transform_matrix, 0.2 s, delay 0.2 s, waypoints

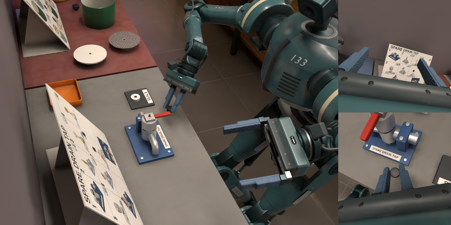R 405 -144 855, 52 37 -77, 57 -82 0, 21. L 463 339 1166, 97 -20 -14, -17 -97 19, 110. Base. Camera 776 726 1715, -28 -67 -68, -94 34 6
right matrix: 0.629 0.574 0.524 0.405 0.441 -0.819 0.368 -0.144 0.640 0.000 -0.768 0.855; gripper: 0.021
left matrix: 0.177 -0.166 0.970 0.463 0.162 -0.967 -0.195 0.339 0.971 0.191 -0.145 1.166; gripper: 0.110
base: 0.000 0.000 0.000

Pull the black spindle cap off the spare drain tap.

right matrix: 0.623 0.585 0.519 0.396 0.449 -0.811 0.374 -0.151 0.640 0.000 -0.768 0.803; gripper: 0.000
